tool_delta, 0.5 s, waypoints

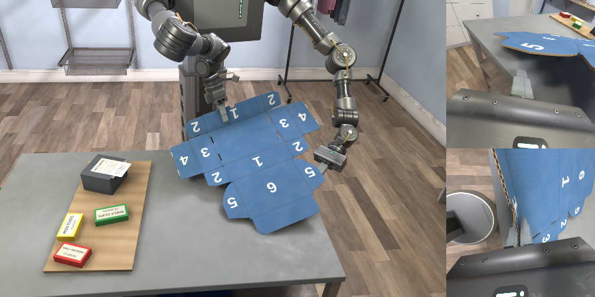R 31 704 1206, 33 91 -23, 23 -31 -92, 3. L 359 822 1007, -61 42 -67, -74 0 67, 0. Base. Camera 876, 2 57 82, 100 -4 0

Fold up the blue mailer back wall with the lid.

R485481555501489496498 L534511582501500500500 B500500500
